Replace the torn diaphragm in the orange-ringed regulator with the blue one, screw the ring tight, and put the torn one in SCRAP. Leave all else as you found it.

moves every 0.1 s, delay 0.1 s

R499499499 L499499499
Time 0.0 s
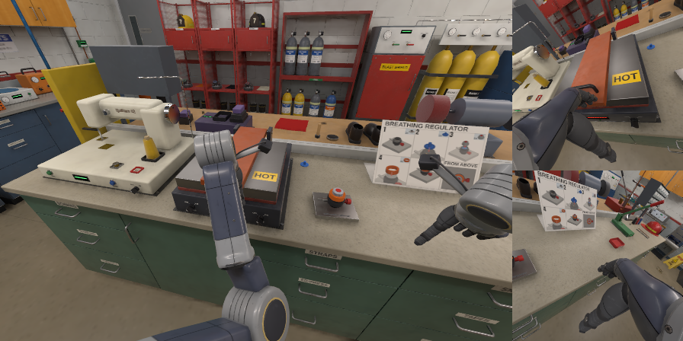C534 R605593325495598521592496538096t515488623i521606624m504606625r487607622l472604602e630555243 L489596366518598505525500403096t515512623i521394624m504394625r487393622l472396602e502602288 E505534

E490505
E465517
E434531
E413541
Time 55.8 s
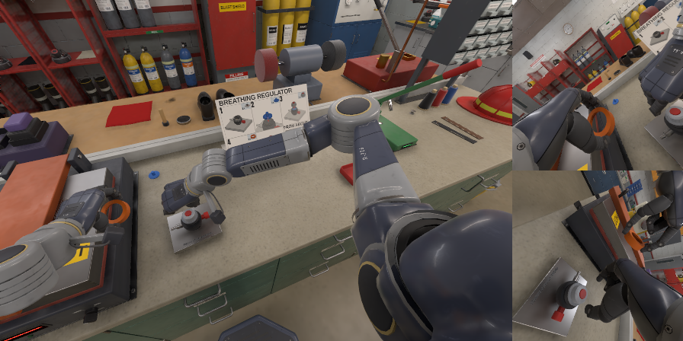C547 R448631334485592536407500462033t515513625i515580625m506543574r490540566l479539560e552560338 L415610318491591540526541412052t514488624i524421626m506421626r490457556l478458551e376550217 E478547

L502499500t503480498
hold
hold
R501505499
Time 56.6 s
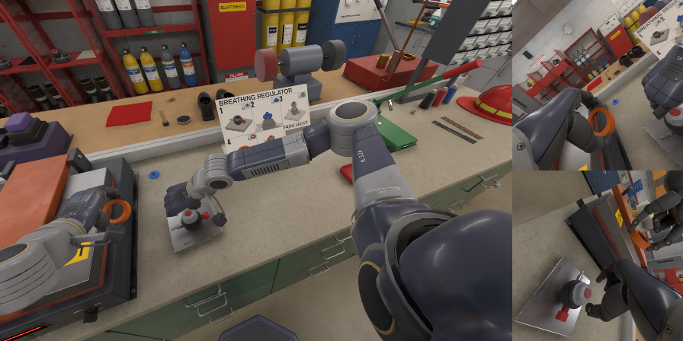C547 R449636334485592536407500462029t515517625i515577625m506543574r490540566l478539559e552563338 L415610318491591540526541412052t516489625i524421626m506421626r490457556l478458551e376550218 E478547

R501510499r500500501l501500500e496505500
R501507499 Lt500480497
R501505499
hold
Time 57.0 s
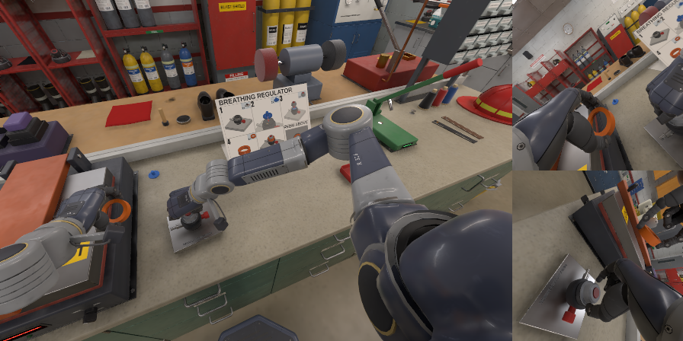C547 R449640334486592536407500462031t515515625i515579625m506543575r490540566l479539559e552565338 L415609318491591540526541412052t515489625i524421626m506421626r490457556l478458551e376550218 E478547

hold
hold
Rt500506500i500495500
hold
Rt500506500i500495500
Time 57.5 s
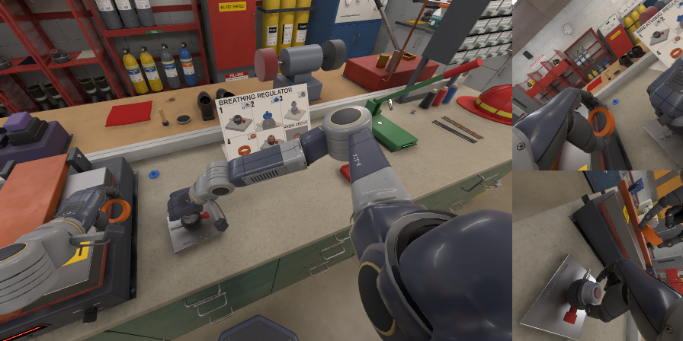C547 R449641334485592536407500462030t515516625i515578625m506543575r490540566l479539559e552565338 L415609318491591540526541412052t515489624i524421626m506421626r490457556l478458551e376550218 E478547

Rt500505500i500495500
Rt500499500i500495500
Ri500495500
Rt500506499i500495499m500500499r500500499
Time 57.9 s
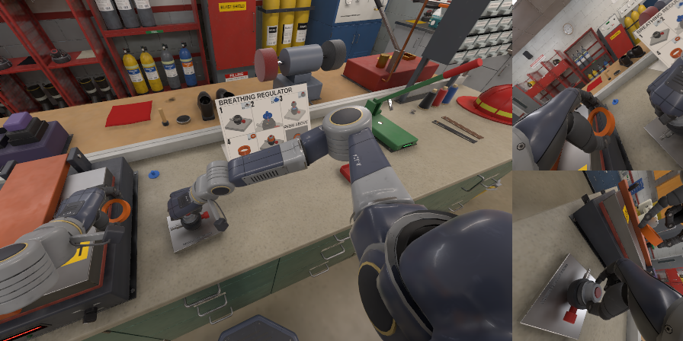C547 R449641334485592536407500462023t515520625i515572626m506543575r490540566l479539559e552565338 L415609318491591540526541412052t515489624i524421626m506421626r490457556l478458551e376550218 E478547

Rt501514497i501492498m500500497r500500497l500500498
Rt501519496i501488497
Rt501516497m500500497r500500497l500500497
R501495499m500500497r500500497
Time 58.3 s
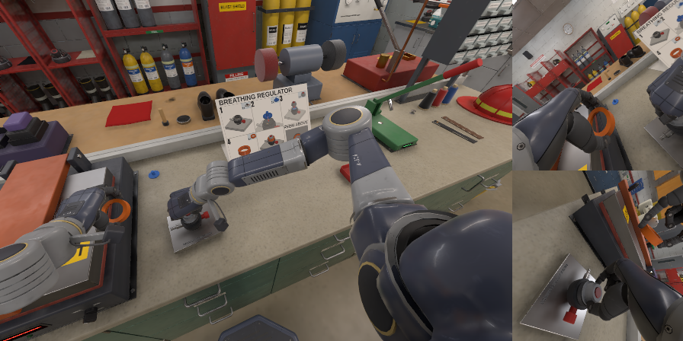C547 R449641334486592536407500462021t515522624i515571625m506543572r490540564l479539558e552565338 L415609318491591540526541412052t515489624i524421626m506421626r490457556l478458551e376550218 E478547

R501487499i502487497m500500497r500500497l501501498
R506479501500501500500m500500497r500500497l501501498
R515474505500503500500e516481499
R527479510500507500500m500500497r500500497l500500498e525482496
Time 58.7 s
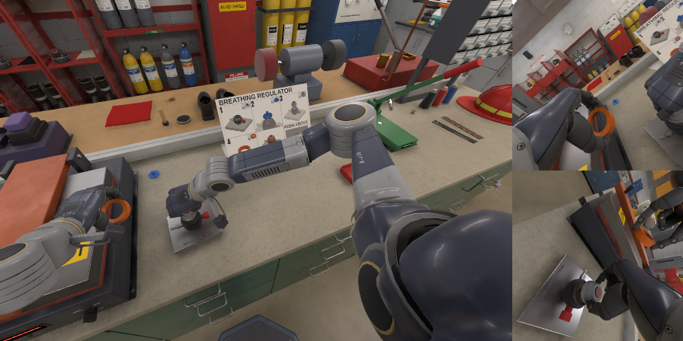C547 R450636334486592536407500463021t515522624i515571625m506544568r490540561l479540555e553562338 L415609318491591540526541412052t515489624i524421626m506421626r490457556l478458551e376550218 E478547

R538493514500510500500e533491494
R544503517500511500500m500500497r500501498l500500498e539501491
R544506518500511500500e539503489
R541515515500510500500e533508489
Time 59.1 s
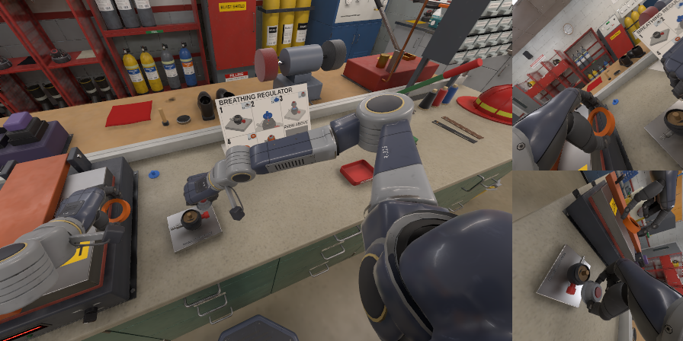C547 R464631341490592538403500475021t515522624i515571625m506544565r490540558l479540552e568557335 L415609318491591540525541412052t515489624i524421626m506421626r490457556l478458551e376549218 E478547

R535523514500509500500m500501499r499501499l500501499
R527532510500507499500
R517537506500504499500
R508535503500502500500m500501499r500501499
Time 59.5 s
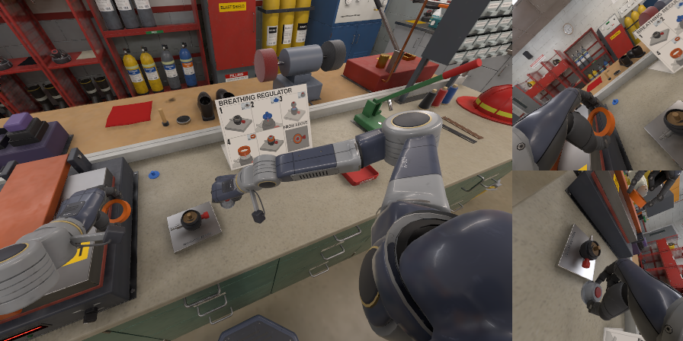C547 R480642347496592538401500489021t515522624i515571625m506544563r490541557l478541551e580565330 L415609318491591540525541412052t515489624i524421626m506421626r490457556l478458551e376550218 E478547

R503531500
R501524499
R500517499
R500511498
